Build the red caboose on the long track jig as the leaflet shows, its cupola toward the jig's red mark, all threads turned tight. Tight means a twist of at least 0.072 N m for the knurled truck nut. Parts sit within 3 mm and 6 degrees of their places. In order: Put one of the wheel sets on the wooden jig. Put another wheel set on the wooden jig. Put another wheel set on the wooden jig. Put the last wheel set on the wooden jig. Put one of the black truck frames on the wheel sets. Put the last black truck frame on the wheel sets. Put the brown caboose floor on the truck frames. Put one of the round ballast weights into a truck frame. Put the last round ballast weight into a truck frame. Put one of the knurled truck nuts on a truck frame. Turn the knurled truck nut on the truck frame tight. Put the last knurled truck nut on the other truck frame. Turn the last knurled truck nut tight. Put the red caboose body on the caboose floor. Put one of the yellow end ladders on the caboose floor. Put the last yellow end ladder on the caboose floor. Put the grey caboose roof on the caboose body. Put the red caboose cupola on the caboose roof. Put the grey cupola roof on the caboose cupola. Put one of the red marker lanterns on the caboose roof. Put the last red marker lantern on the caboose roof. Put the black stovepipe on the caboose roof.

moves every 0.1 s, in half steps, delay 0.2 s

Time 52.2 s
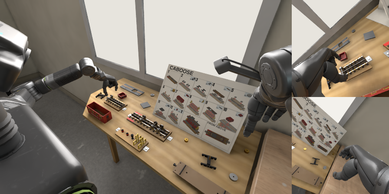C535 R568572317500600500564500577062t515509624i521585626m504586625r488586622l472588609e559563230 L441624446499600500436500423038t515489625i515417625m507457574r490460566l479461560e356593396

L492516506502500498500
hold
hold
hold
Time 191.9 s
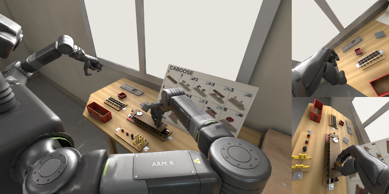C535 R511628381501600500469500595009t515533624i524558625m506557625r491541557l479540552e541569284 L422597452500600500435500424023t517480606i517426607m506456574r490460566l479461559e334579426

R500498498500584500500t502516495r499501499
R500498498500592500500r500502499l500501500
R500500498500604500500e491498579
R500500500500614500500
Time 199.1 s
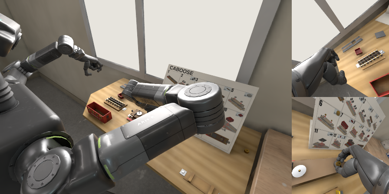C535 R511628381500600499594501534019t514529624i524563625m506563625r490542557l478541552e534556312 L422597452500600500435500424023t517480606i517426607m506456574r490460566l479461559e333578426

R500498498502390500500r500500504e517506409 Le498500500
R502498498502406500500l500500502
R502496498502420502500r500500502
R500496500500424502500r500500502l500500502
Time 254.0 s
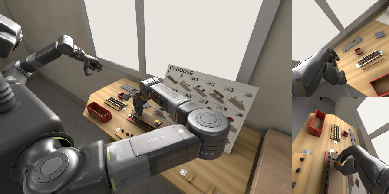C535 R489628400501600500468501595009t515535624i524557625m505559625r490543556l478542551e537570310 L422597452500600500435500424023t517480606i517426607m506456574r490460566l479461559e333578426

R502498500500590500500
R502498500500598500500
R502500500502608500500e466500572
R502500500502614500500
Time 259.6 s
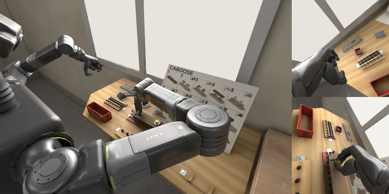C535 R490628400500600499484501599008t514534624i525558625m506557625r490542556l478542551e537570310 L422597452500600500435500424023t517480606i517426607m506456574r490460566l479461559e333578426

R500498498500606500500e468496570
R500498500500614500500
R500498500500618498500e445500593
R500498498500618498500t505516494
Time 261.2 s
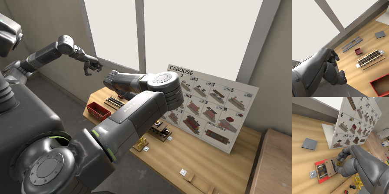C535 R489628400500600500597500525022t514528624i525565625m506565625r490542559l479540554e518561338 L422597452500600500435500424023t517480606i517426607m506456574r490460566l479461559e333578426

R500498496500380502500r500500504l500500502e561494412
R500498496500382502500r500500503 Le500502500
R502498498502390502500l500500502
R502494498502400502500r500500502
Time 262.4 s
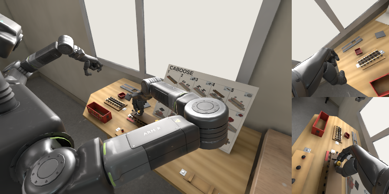C535 R489628400500600499438501578022t515528624i524565625m506565625r490541566l479539559e536570312 L422597452500600500435500424023t517480606i517426607m506456574r490460566l479461559e333578426

R500500496500392500500
R500498498500382500500
R500496500502382500500t500502500i500498500m500498500
R498498498500404500500t500505500i500495500m500495500e445490581
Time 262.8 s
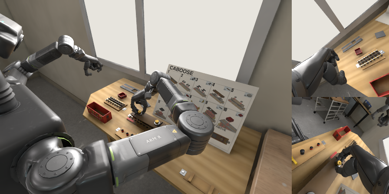C535 R490628400500600499402501518022t515528624i524565625m506565625r490541566l479539560e530583324 L422597452500600500435500424023t517480606i517426607m506456574r490460566l479461559e333579426

R498498496500434500500i500495500m500495500
R502498496500466498500t500505500i500495500m500494500
R502498498500486498500t500499500i500495500m500494500
Ri500494500m500499500
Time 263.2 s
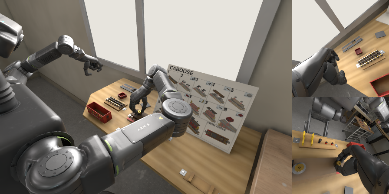C535 R489628400499600500405499469014t515532625i524561625m506561626r490541566l479539560e522582335 L422597452500600500435500424023t517480606i517426607m506456574r490460566l479461559e333579426

Rt500504499i499498499m500498499
Rt501513496i499497498m500496497r500500498l500500498
R502498498t501517495i498494497m499492496r500500497
Rt501512497i499494498m499493497l501500497
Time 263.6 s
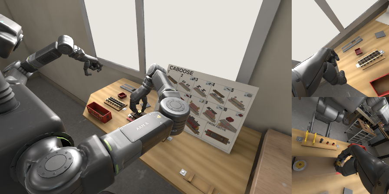C535 R489628400500600500406500466012t515532625i524558626m506559626r490541566l479539560e521582337 L422597452500600500435500424023t517480606i517426607m506456574r490460566l479461559e334579426

Rr500500497
R500496496502508500500i499493498r500500497l501501498
R500498496502524500500r500500497l501501498
R500498498502550500500
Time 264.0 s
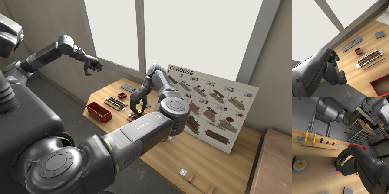C535 R490628400500600500405500468010t515533624i524558625m506558625r490541562l479540556e521582336 L422597452500600500435500424023t517480606i517426607m506456574r490460566l479461559e334579426

R502498498500582500500t501512496r500500497l500500498e546504433
R502498496500606500500
R502498496500616500500t501514495i498493497r500501497l500500498
R500498496502612500500t502516495i498492497m500493497l500501498e543474419
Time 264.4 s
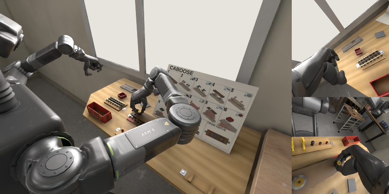C535 R490628400501600500400501509009t515534624i524558626m506558625r490541560l479540554e527583329 L422597452500600500435500424023t517480606i517426607m506456574r490460566l479461559e334578426

R500498498502598502500i498491497r500501498e530456440
R498498498502586502500r499501498
R498498498502582500500l500501499
R498498496500582500500e505488486
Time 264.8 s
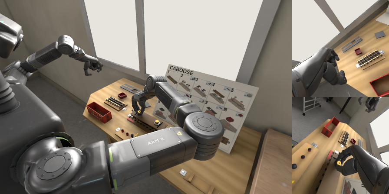C535 R490628400500600499438501578009t515534624i524558625m506558625r490542557l479541552e536576311 L422597452500600500435500424023t517480606i517426607m506456574r490460566l479461559e333578426

R500498496500582500500
R500498498500586500500
R500498498500592500500
R500498500500598500500
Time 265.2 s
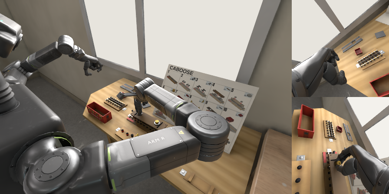C535 R489628399500600499491501600009t515534624i524558625m506558625r490542556l478542551e537574310 L422597452500600500435500424023t517480606i517426607m506456574r490460566l479461559e333578426

R500498500500608500500
R500498498500614500500
R500498498500618498500e443506594
R500498498500620498500e434480596
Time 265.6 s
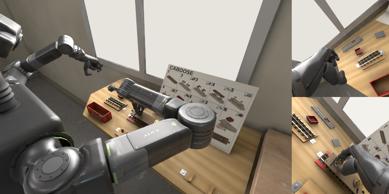C535 R489628400499600499560501580009t514534624i524558625m506558625r490542556l478542551e531576323 L422597452500600500435500424023t517480606i517426607m506456574r490460566l479461559e333578426

R500498498498620498500e427446591
R500498498498614500500t502513496i498494497m500494497r500501500e425428579
R500498498498592500500t501504499i499498499m500498499e437438556
R500498498498564500500t500499500i500501500m500501500r500499500e454454535
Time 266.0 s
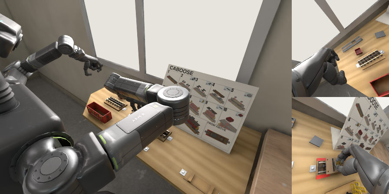C535 R489628400499600500599501510009t514534624i524557625m506558625r490542556l478542551e518567340 L422597452500600500435500424023t517480606i517426607m506456574r490460566l479461559e334578426

R502498496498532500500t500499500i500501500m500501500r500499500
R502498496500510500500t501498500i500502500m500502500e488484507
R500498496500486500500t501498500i500503500m500502500e498476496
R500496498500464500500t501496500i500506500m500506500r500500501l500499501
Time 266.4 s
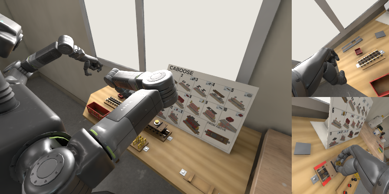C535 R489628400500600500598500481013t514531625i524559625m506560625r490542556l478542551e512561345 L422597452500600500435500424023t517480606i517426607m506456574r490460566l479461559e334579426

R500496498500430500500r500498503l500500503
R502498496500400502500t500499500i500503500m500503500r500499506l500499504
R502498496500382500500l501497504
R502498496500380500500r500500503l501498505
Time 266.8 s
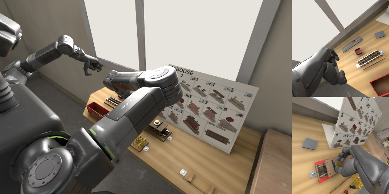C535 R489628400500600499597501526022t514528625i524565625m506565625r490540559l478541554e517557338 L422597452500600500435500424023t517480606i517426607m506456574r490460566l479461559e334578426

R500498496500380500500r500500502
R500496498500382502500r500500502e557502410
R500498498502392502500r500500502l500500502
R500496498502402502500r500500502
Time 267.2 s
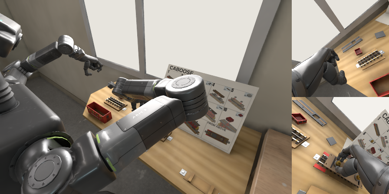C535 R489628400500600499554501584021t514529625i524565625m506565625r490540563l479539558e527556326 L422597452500600500435500424023t517480606i517426607m506456574r490460566l479461559e333578426

R502498496500412500500r500500502e519496457
R502498498500420502500
R502496500502430502500
R502498500502432502500
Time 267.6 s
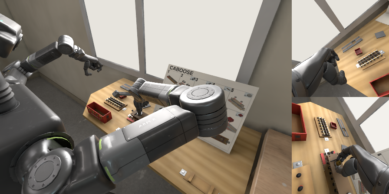C535 R489628399501600499482502598021t514529625i524565625m506565625r490540566l478539560e534556312 L422597452500600500435500424023t517480606i517426607m506456574r490460566l479461559e333578426

R502498500502430500500e512572499
R502498498500424500500e508602508
R502500496500420500500e497610520
R502498498500408500500e479598545
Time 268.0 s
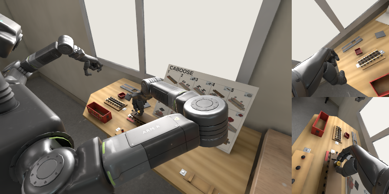C535 R489628400501600499438501578021t514529625i524565625m506565625r490540566l478539560e536569312 L422597452500600500435500424023t517480606i517426607m506456574r490460566l479461559e333579426

R500500496500394500500
R500498498500384500500
R500496498502382500500t501502500i500499500m501498500
R498498498500402500500t501506500i500495500m501495500
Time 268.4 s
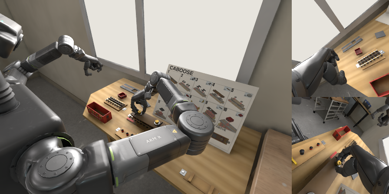C535 R490628400500600500402500518021t514529625i524565625m506565625r490540566l478539560e530583324 L422597452500600500435500424023t517480606i517426607m506456574r490460566l479461559e333578426

R500496498500434500500m500495500
R502496498500466498500t500505500i500495500m500495500
Rt500499500i500495500m500494500
Rt500505498i499498499m500497498
